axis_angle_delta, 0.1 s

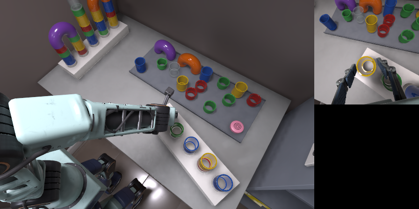R 456 -106 123, 38 21 -90, 48 -88 0, 69. Base. Camera 223 -290 827, 32 29 -90, 60 -80 -5

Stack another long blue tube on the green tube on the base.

position: -0.4 -0.3 1.7
